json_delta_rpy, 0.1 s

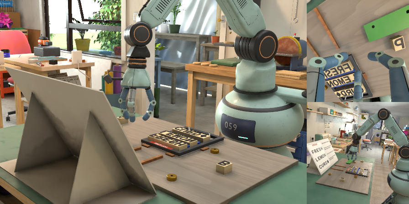R 483 -111 93, 11 7 -99, -82 -56 -13, 49, tips 0 -33 146, 28 17 147, -28 16 147. Base. Camera 1264 735 412, -69 -68 -23, -70 71 2

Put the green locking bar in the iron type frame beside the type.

{"arm": {"position": {"x": 16.5, "y": -21.8, "z": -0.5}, "rotation": {"roll": 0.4, "pitch": -0.7, "yaw": -6.3}, "grip": 0.34}}
